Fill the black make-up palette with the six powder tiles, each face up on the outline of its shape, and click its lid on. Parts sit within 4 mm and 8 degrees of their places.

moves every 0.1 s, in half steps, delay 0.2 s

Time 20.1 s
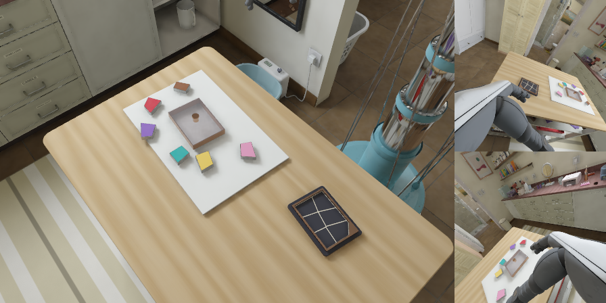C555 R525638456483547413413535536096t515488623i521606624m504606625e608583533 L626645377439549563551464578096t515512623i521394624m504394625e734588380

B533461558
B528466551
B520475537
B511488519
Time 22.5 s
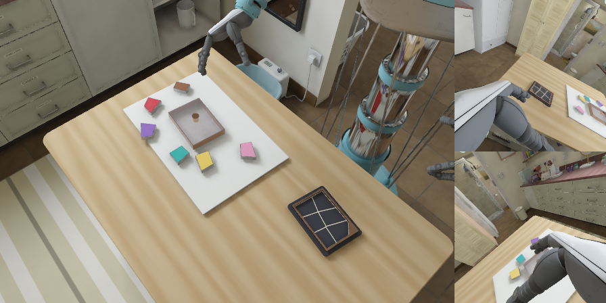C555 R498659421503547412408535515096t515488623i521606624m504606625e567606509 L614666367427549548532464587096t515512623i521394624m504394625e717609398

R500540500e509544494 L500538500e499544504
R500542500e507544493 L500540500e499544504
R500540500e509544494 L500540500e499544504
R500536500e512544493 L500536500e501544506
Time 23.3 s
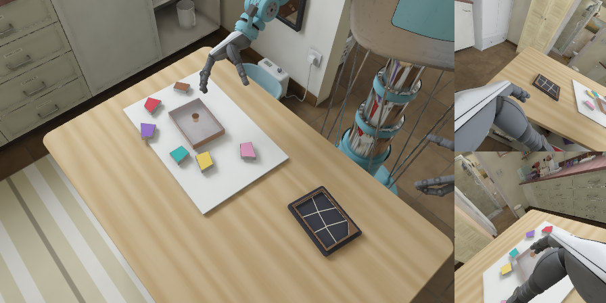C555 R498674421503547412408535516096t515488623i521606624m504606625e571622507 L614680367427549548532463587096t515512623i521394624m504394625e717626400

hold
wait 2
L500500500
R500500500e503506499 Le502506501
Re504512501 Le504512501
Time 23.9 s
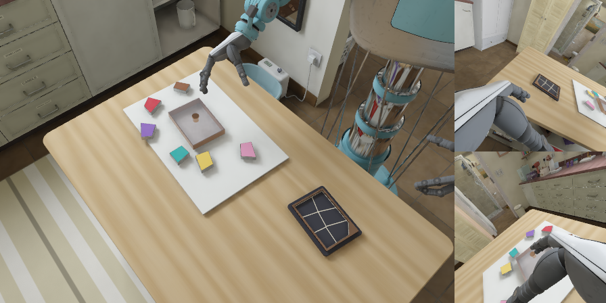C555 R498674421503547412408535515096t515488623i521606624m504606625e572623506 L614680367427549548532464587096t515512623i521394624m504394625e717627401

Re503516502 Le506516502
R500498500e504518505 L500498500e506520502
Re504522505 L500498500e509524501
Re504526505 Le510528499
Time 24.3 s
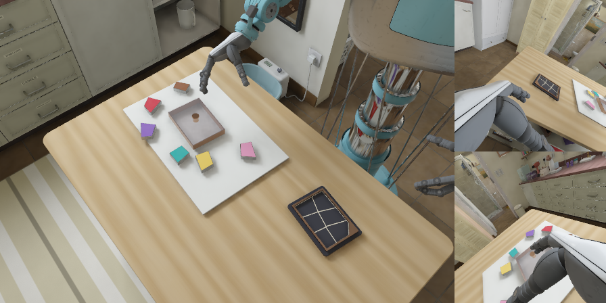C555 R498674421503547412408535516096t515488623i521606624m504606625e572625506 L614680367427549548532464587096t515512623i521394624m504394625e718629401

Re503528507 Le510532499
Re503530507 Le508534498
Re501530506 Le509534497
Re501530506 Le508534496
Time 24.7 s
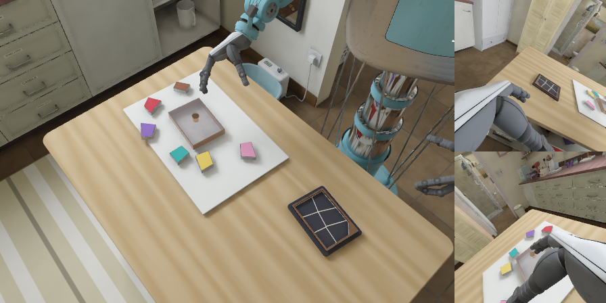C555 R498674421503548412408535516096t515488623i521606624m504606625e573632508 L614680367427549548532464587096t515512623i521394624m504394625e720637401

Re498530506 Le508534496
Re497528508 Le507534493
Re496528507 Le507534493
Re496528507 Le506534492
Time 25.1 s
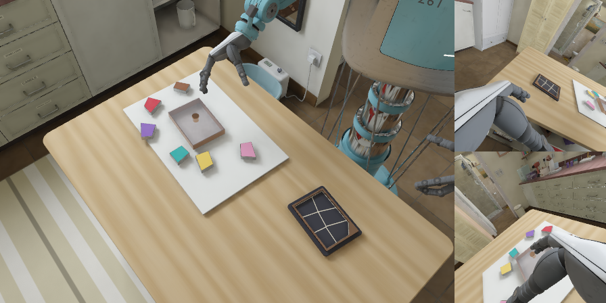C555 R498674421503547412408535516096t515488623i521606624m504606625e574637509 L614680367427549547532464587096t515512623i521394624m504394625e722642400

Re497524505 Le504532493
Re497520505 Le503526492
R500502500e495516504 L500502500e503520492
Re496512502 Le502516494
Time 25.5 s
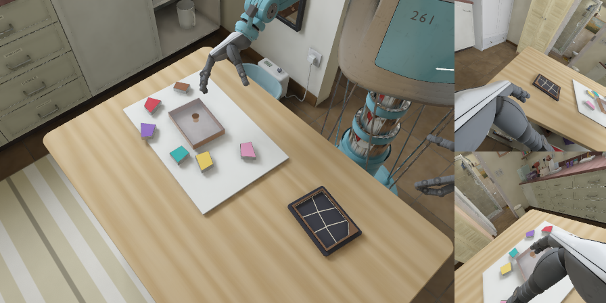C555 R498674421503548412408535516096t515488623i521606624m504606625e573643510 L614680367427549547532464587096t515512623i521394624m504394625e723650399

hold
hold
hold
hold
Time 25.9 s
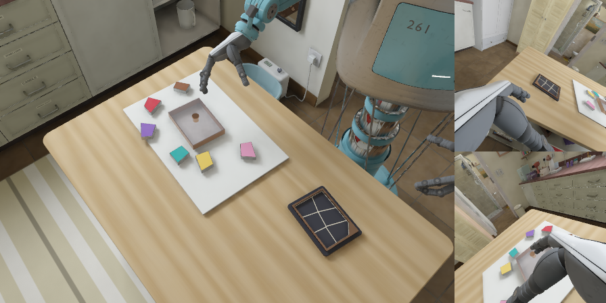C555 R498674421503547412408535516096t515488623i521606624m504606625e572645511 L614680367427549548532464587096t515512623i521394624m504394625e723653398

hold
Rm500497500
Ri498500500m500480498
Ri496500500m500453483
Ri495500500m502444459
Rm502460454
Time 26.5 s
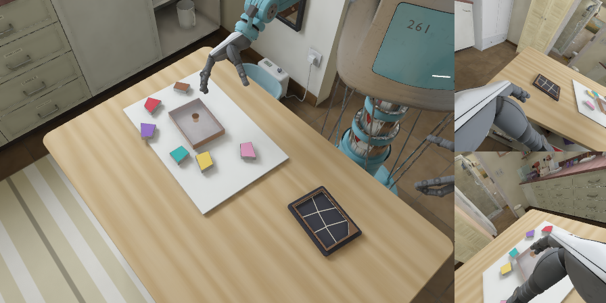C555 R498674421503547412408535515096t515488623i521606624m504600625e572645511 L614680367427549548533464587096t515512623i521394624m504394625e723653398

Ri498500500m502484467
hold
Rm500500495
Rt500501500i499499500
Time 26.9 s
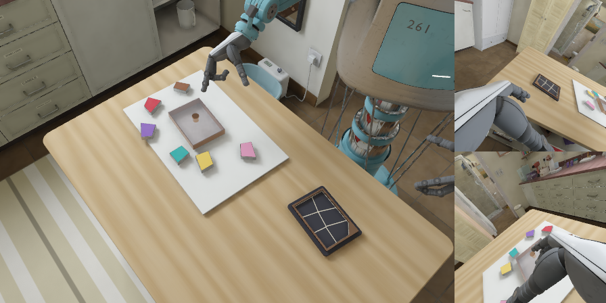C555 R498674421503547412408535515071t515488623i516604624m506544577e572645510 L614680367427549548533464587096t515512623i521394624m504394625e723653398

R489502498t500506501i499493501
R475504495502498501500t500512501i500489501
R456508490505496503500t500515501i500486501
R441510484507494504500t500513500i500487500
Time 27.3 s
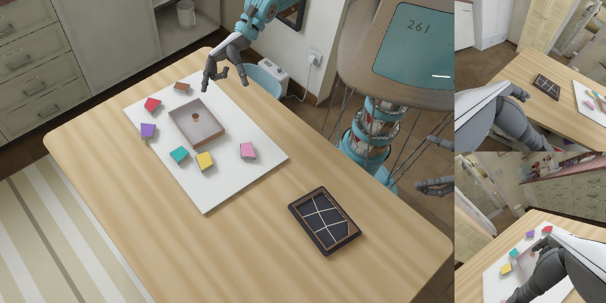C555 R497674421503547412408535515068t515490623i515602625m506544574e571646510 L614680367427549548533464587096t515512623i521394624m504394625e723653398

R442512475510490507500t500512500i500487500
R459514465513488509500t500504500i500497500
R487518451515486513500t500512500i500489500m500500499
R511522437519482515500t500503500i500497500m500499500
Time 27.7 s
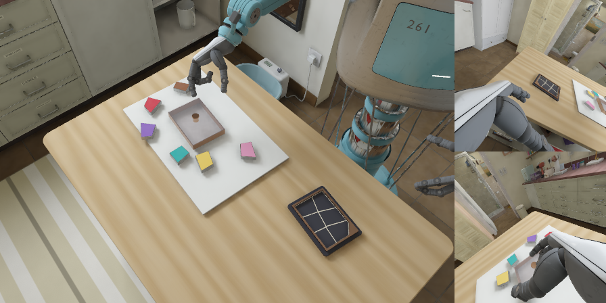C555 R486676418506552415406532512043t515506624i515585625m506544574e558648509 L614680367427549548533464587096t515512623i521394624m504394625e723653398

R529524428522480517500t500506500i500494500e472534459
R540528426523480520500t500499500i500502500m500500501e482536454
R554530430520482521500e500536454
R566532438520482521500t500499500e516534455
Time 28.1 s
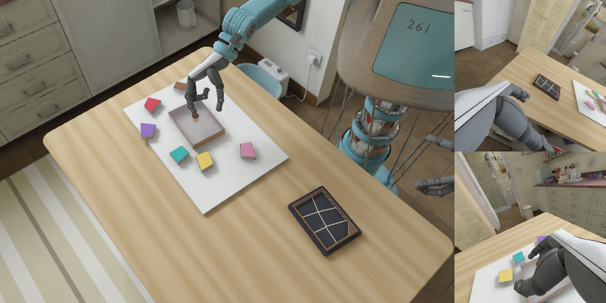C555 R487681406510564423402520504032t515513624i515579625m506543574e549654501 L614680367427549548533464587096t515512623i521394624m504394625e723653398

R572534457519482518500
R573532477518486517500
R563530496511490512500e540500505
R550526507506494506500e520488521
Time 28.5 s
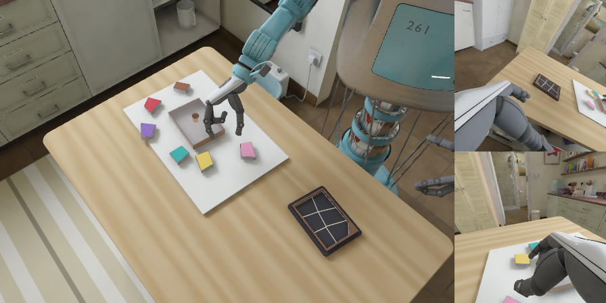C555 R500688393509576435400506492034t515513624i515580625m506544574e552661492 L614680367427549548532464587096t515512623i521394624m504394625e723653397

R532520510e504486522
R518512505e496490514
R508506503500500500500e494494508
R503504502
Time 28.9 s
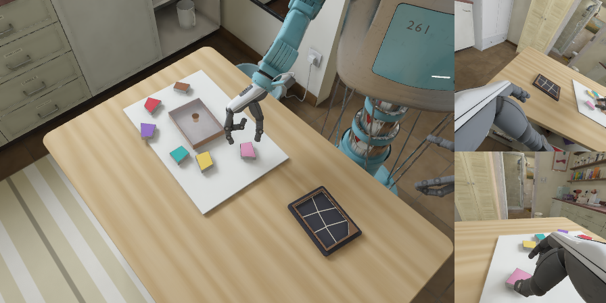C555 R511694394507580440401500488034t515513624i515580625m506544575e558661495 L614680367427549548533464587096t515512623i521394624m504394625e723653397

hold
hold
hold
R501502498
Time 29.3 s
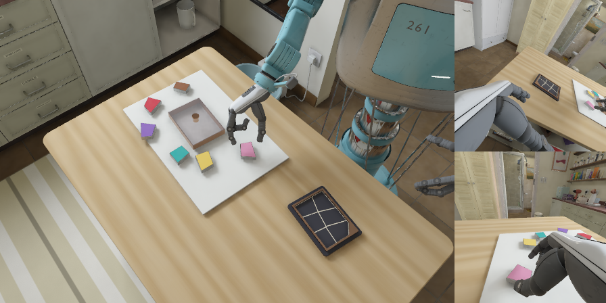C555 R512695394507580440401500488034t515513624i515580625m506544575e558660496 L614680367427549548533464587096t515512623i521394624m504394625e723653397

R501506496
R502510494
R500510493
R500510493
R501510496
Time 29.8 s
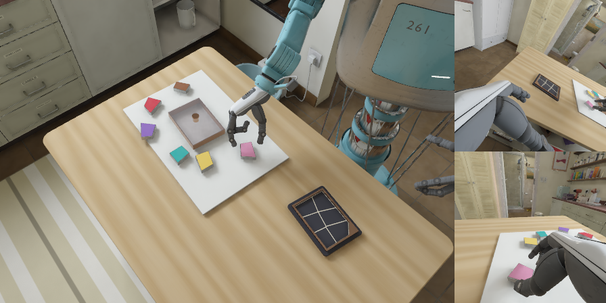C555 R513696393507580440401500488034t515513624i515580625m506544575e558660495 L614680367427549548533464587096t515512623i521394624m504394625e723653397

R501510496
R501510496
R501510496502498501500
R499512497e490500501
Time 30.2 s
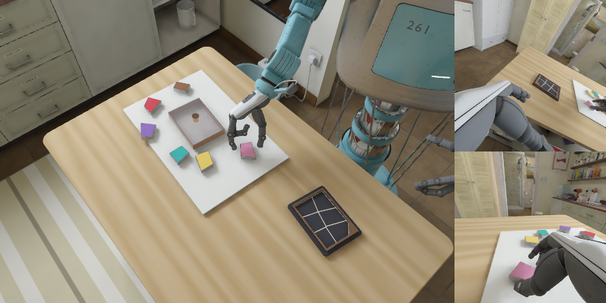C555 R513698392507580440401500488034t515513624i515580625m506544575e559661493 L614680367427549548533464587096t515512623i521394624m504394625e723653397

R499512497500500500500e486498503
R500512500e489498502
R500512500e493498503
R500512500e493498503
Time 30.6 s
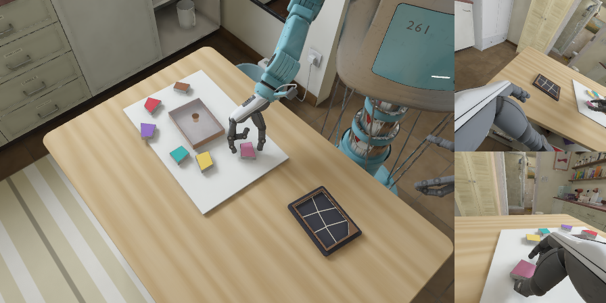C555 R513701391507580440401500487034t515513624i515580625m506544575e557661493 L614680367427549548533464587096t515512623i521394624m504394625e723653397

R500510500e494498501
R500500500
hold
hold
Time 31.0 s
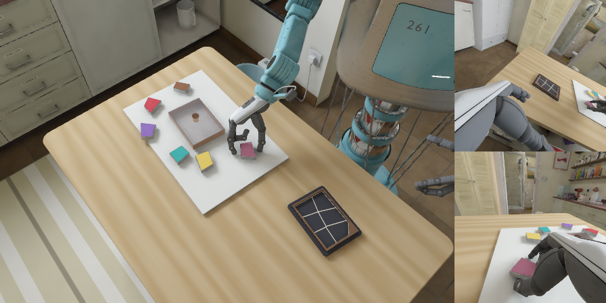C555 R513702392508580440401500487034t516513624i515580625m506544575e555661494 L614680367427549548533464587096t515512623i521394624m504394625e723653397

Rt499500500
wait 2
R503498502
R505496503t499503500i500497500
R503496502t500505500i500495500
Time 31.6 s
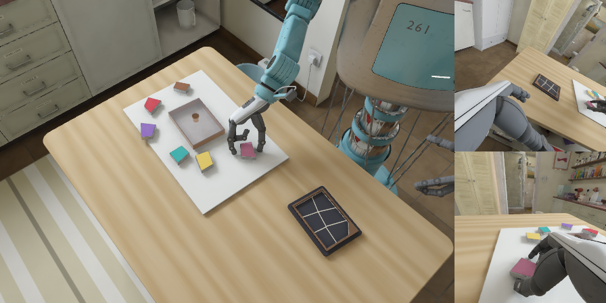C555 R513702392508580440401500487034t515513624i515580625m506544575e555661493 L614680367427549548533464587096t515512623i521394624m504394625e723653397

Rt500505500i500495500
R500500500t500504500i500495500
Rt500504500i500495500
Rt500504500i500495500
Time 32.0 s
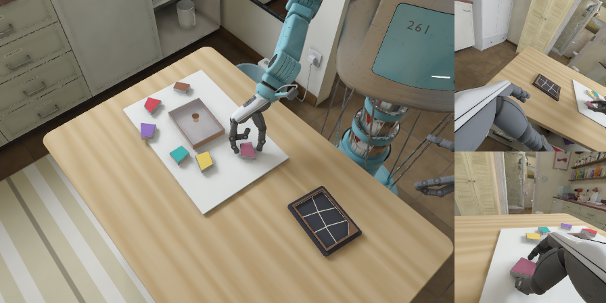C555 R513702392507580440401500487027t515517624i515576625m506544575e556661494 L614680367427549548533464587096t515512623i521394624m504394625e723653397

Rt500504500i500495500
Rt500504500i500495500
Rt500504500i500495500
Rt500502500i500498500
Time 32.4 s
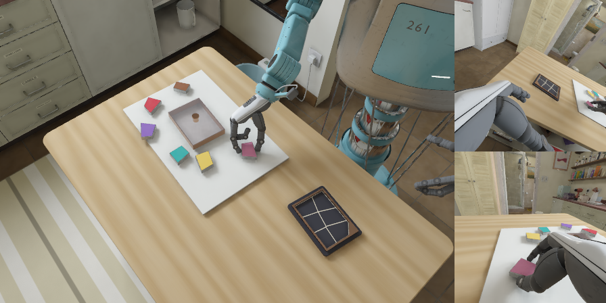C555 R513702392507580440401500487020t515522625i515570626m506544574e556661494 L614680367427549548533464587096t515512623i521394624m504394625e723653397

Rt500505499i500494499m500500498
Rt500506498m500500497
R500498500t501508498i501491498m500500497
R501486498t500508499m500500497
R504474493500498500500m500500497
R513472485500492500500m500500497
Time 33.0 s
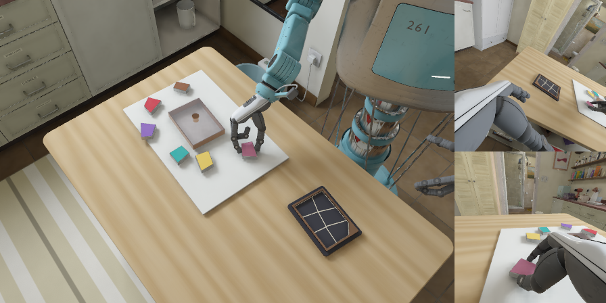C555 R513701392508580440401500487018t515523624i515569626m506544572e556661494 L614680367427549548533464587096t515512623i521394624m504394625e723653397

R520478475500482500500m500500497
R522484471500472500500
R519490472500466500500m500500497
R519494472500464500500
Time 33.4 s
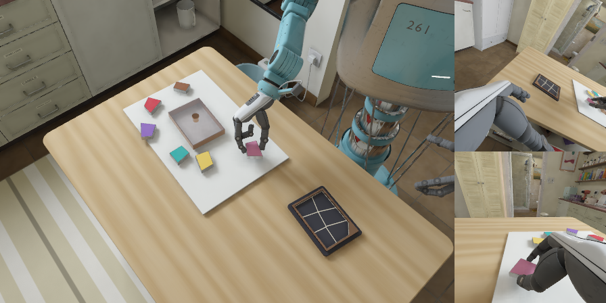C555 R517696388513580441402500478018t515523625i515569626m506544568e552661493 L614680367427549548533464587096t515512623i521394624m504394625e723653397

R518496473500464500500
R518494473498462499500
R516494472498462499500
R516496472500464500500
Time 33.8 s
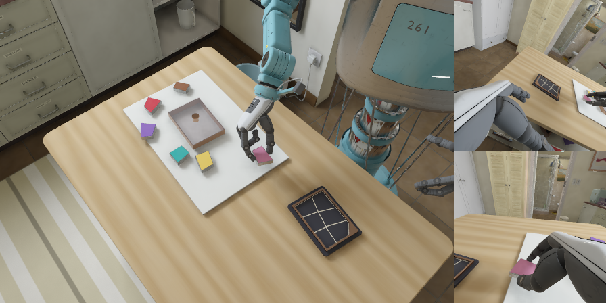C555 R521695382527580447411500454018t515523625i515569626m506544565e538657493 L614680367427549548533464587096t515512623i521394624m504394625e723653397

R519498472500464500500
R519498472500462500500
R519496472500462500500
R519496472498462499500
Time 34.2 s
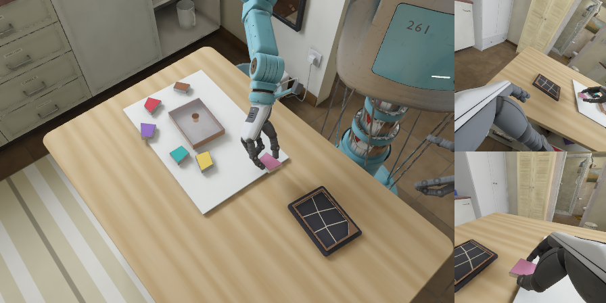C555 R526694377541580456427499431018t515523625i515569626m506544565e522651489 L614680367427549548533464587096t515512623i521394624m504394625e723653397

R519498472499464497500
R519500472501464498500
R520500470500462500500
R519498472500462500500
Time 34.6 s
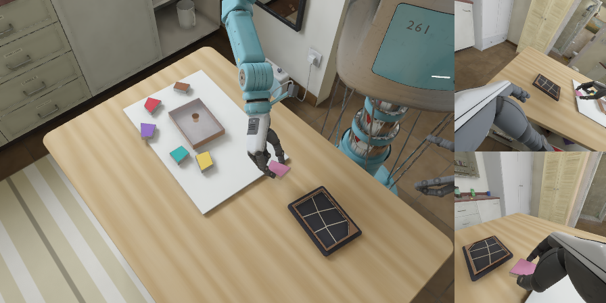C555 R530694371552580469449500414018t515523625i515569626m506544565e507642479 L614680367427549548532464587096t515512623i521394624m504394625e723653398

R519498472500464500500
R519500472500464500500t502508498m500501499
R520502470500464500500
R522500471500462500500
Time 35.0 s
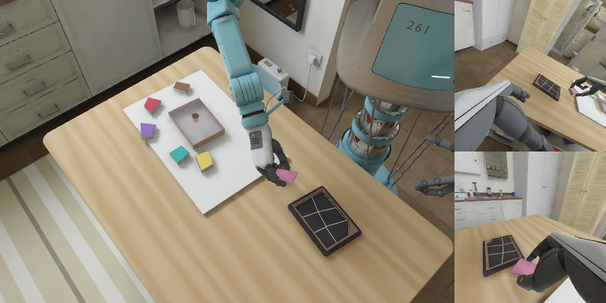C555 R535694366558580484474500404018t515523625i515569626m506544565e497635466 L614680367427549548532464587096t515512623i521394624m504394625e723653398

R525500471500462500500
R525500471500462500500
R523502470500462500500
R522502471500464500500
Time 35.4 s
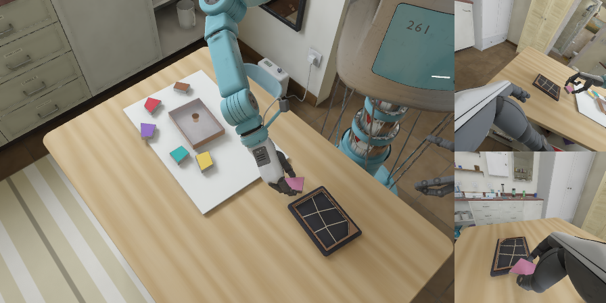C555 R539694360560580501501500400019t516523624i515569626m506545564e497637454 L614680367427549548532464587096t515512623i521394624m504394625e723653397

R522502471500464500500
R521504473500466500500
R521506473500470500500
R521510476500476500500
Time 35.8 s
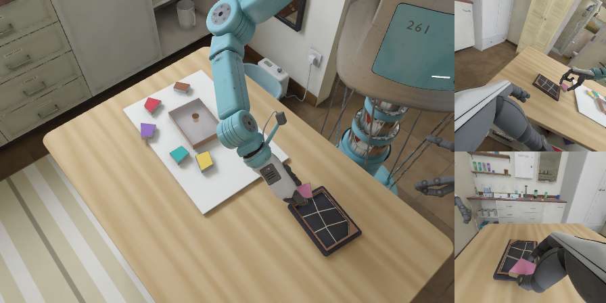C555 R544695355558580517528500404019t516523624i515569626m506545564e502642441 L614680367427549548532464587096t515512623i521394624m504394625e723653397

R519512479499484502500
R512514486499492502500
R503514495
R500510500
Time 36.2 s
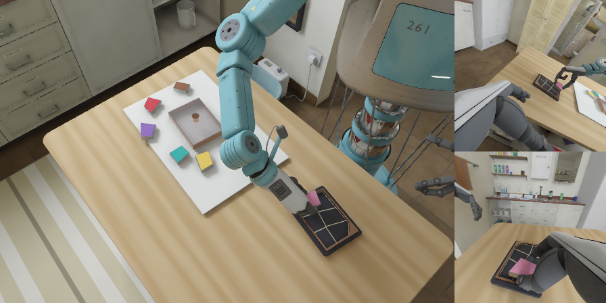C555 R548697350554580525542500409019t516523624i515569626m506545564e508644429 L614680367427549548532464587096t515512623i521394624m504394625e723653397

R500506500500500500500t500508499
hold
hold
hold
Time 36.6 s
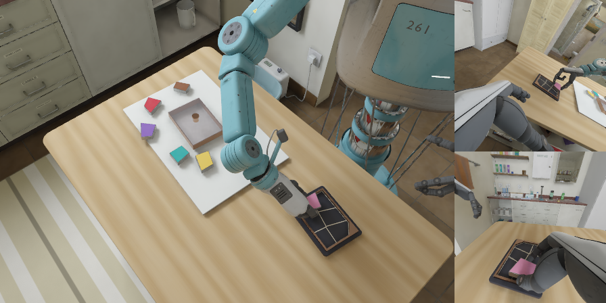C555 R548699350554580526543500410019t516523624i515569626m506545564e509645427 L614680367427549548533464587096t515512623i521394624m504394625e723653397

R498500499
R497502498
R497506498498498499500
R498508499
R498508499500500500500
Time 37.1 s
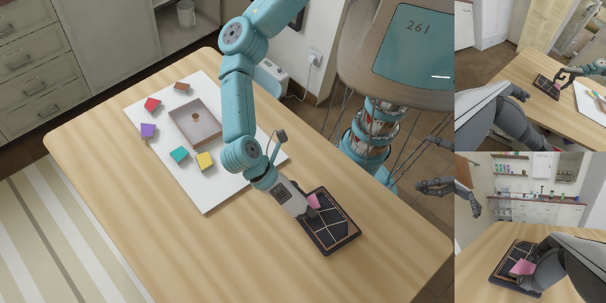C555 R548699350554580525543500410019t515523625i515569626m506545564e510645427 L614680367427549548533464587096t515512623i521394624m504394625e723653397

R497504501
R497502501
R497502501
hold
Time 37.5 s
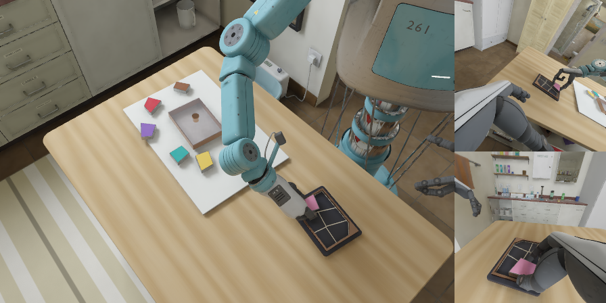C555 R547700349554580526543499410019t515523625i515569626m506545564e510646427 L614680367427549548533464587096t515512623i521394624m504394625e723653397

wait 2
R499500502
hold
Rt500506499i501494499
Rt500502500i500498500
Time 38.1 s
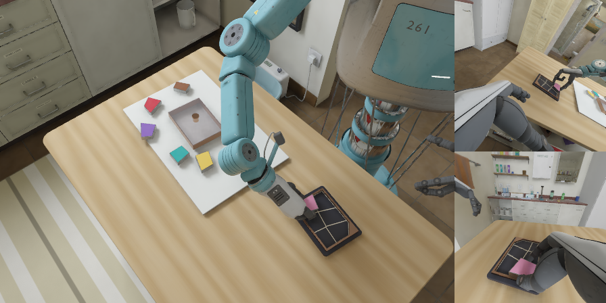C555 R547701350554580525543499410019t515523625i515569626m506545564e510646427 L614680367427549548533464587096t515512623i521394624m504394625e723653397

Rt500499500i500501500
Rt500499500i500501500
Rt500498500i500502500
Rt500497500i500502500
Rt500496500i500504500
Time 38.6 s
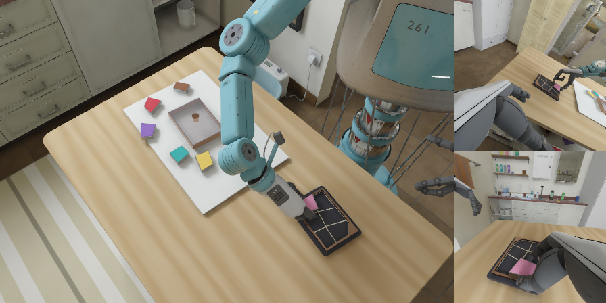C555 R547701350554580525543499410022t515521625i515571626m506545564e510646427 L614680367427549548533464587096t515512623i521394624m504394625e723653397

Rt500498500m500499503
Rm500499506
Rm500499507
R500498500t500501500m500500506e495494497
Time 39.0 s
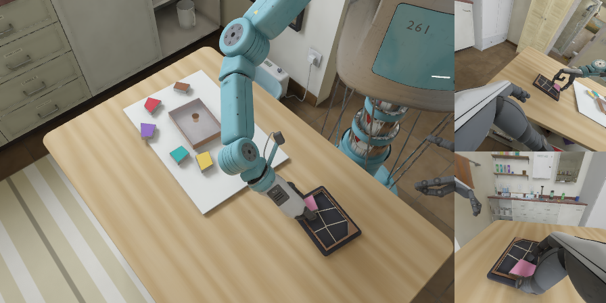C555 R547701350554580525543499410026t515518625i515574626m506544566e510646427 L614680367427549548533464587096t515512623i521394624m504394625e723653397

R500486500m500500504
R494474501
R478472512499498502500
R459476521498498503500t500498500i500501500m500500501
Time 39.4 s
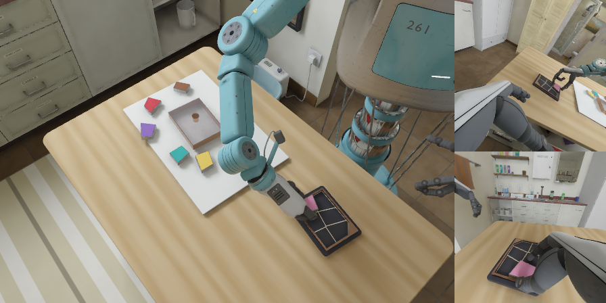C555 R547699350554580525543499410025t515519625i515575626m506543573e509645427 L614680367427549548533464587096t515512623i521394624m504394625e723653398

R437480532496496509500t500496500i500504500
R422482541493494517500
R412486545491494520500
R410490548488494521500
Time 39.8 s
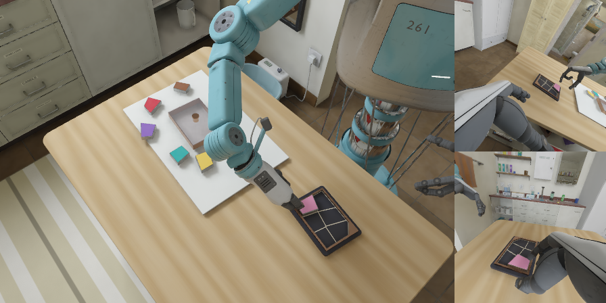C555 R534693356547585524546500411029t515516625i515578626m506543574e502640434 L614680367427549548533464587096t515512623i521394624m504394625e723653398

R408490547488494521500
R408492547488492521500e470462548
R410494548487492523500
R410498548487494523500
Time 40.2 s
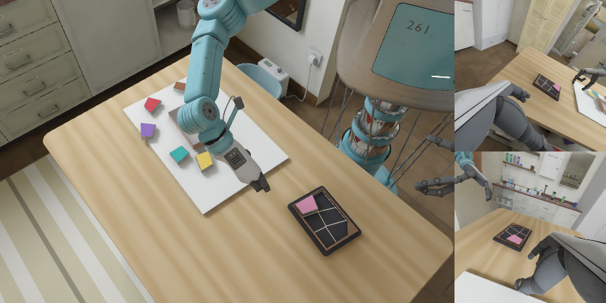C555 R516692364534592519549499413031t515515625i515579626m506543574e497635442 L614680367427549548533464587096t515512623i521394624m504394625e723653397

R410498548488494521500
R410500548488494521500
R410502548488494521500
R411504546488494521500
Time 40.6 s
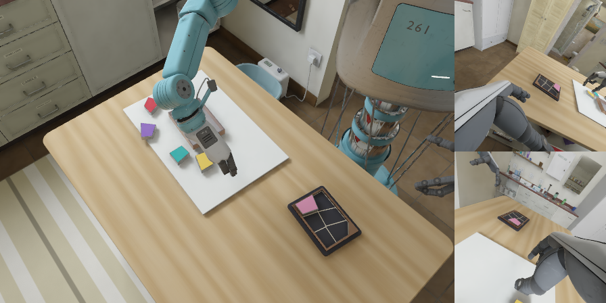C555 R496691374518598511554499416031t515515625i515579626m506543574e493628452 L614680367427549548533464587096t515512623i521394624m504394625e723653397

R416506542488494518500
R427508537489494517500
R443512531493496510500
R458512523497498505500
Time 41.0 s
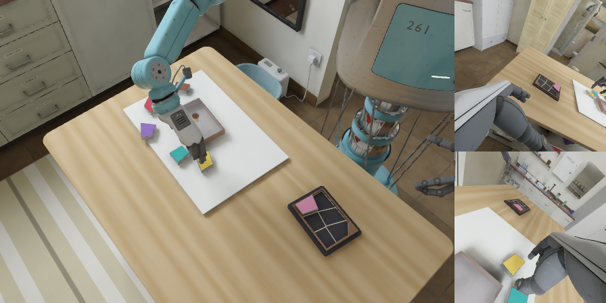C555 R477692384504600502557499418031t515515625i515579626m506543574e491624459 L614680367427549548533464587096t515512623i521394624m504394625e723653397

R475512512
R487508505501500503500
R496506502
hold
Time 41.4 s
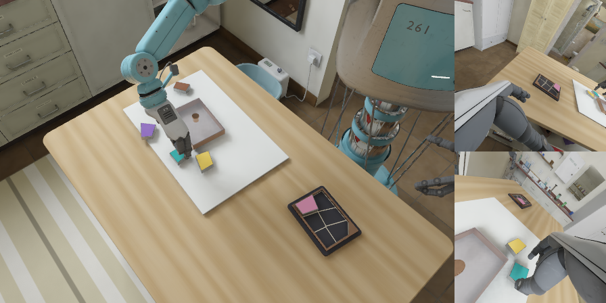C555 R469695388501600500559499419031t515515625i515579626m506543574e491624460 L614680367427549548533464587096t515512623i521394624m504394625e723653397

hold
hold
R498510499
R498520499
R499524497
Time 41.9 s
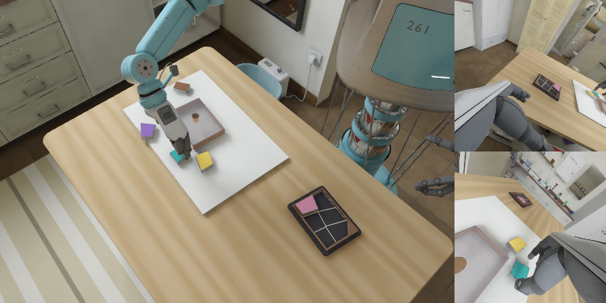C555 R469695388500600500558500419031t515515625i515579626m506543574e491624459 L614680367427549548533464587096t515512623i521394624m504394625e723653397

R499522497
R500518500
R499512502
R500506500
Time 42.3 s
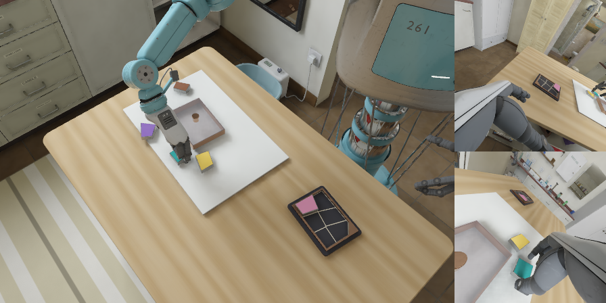C555 R469700387500600500559500419031t515515625i515579626m506543574e492627457 L614680367427549548533464587096t515512623i521394624m504394625e723653397

hold
R500500500
Rt500504500i500496500
Rt500506500i500494500
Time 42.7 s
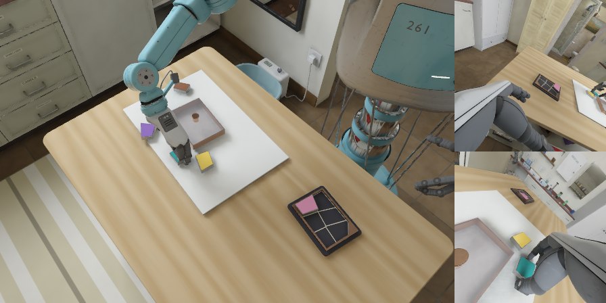C555 R469701388500600500558500419031t515515625i515579626m506543574e493628457 L614680367427549548533464587096t515512623i521394624m504394625e723653397

R500500500t500506500i500494500
Rt500505500i500493500
Rt500505500i500493500
Rt500500499i500497499
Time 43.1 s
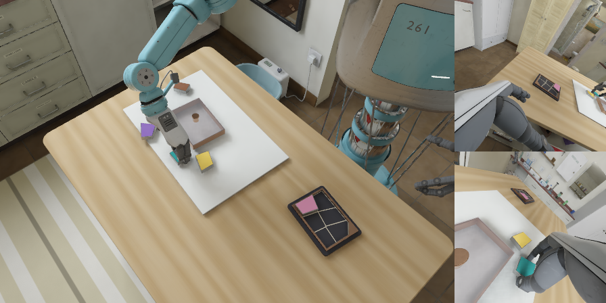C555 R469701388500600500558500419022t515521625i515573626m506543574e493628457 L614680367427549548533464587096t515512623i521394624m504394625e723653397

Rt500504499i500495499m500500499
Rt500507498i500493498m500500497
R500498500
R503484499t501508499i501493499m500500497
R508470496500502500500m500500497
